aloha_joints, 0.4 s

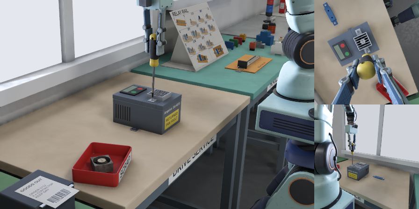R joints -36 13 -9 97 -1 72 126, 427 200 278, 0 -6 -100, -99 14 -1, 31. Torso joints 381. Base. Camera -253 1296 593, 48 -80 -36, -85 -53 3
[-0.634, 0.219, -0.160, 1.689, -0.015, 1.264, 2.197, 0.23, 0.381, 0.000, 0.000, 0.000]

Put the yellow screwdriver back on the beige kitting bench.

[-0.578, 0.208, -0.192, 1.627, 0.002, 1.315, 2.153, 0.16, 0.381, 0.000, 0.000, 0.000]
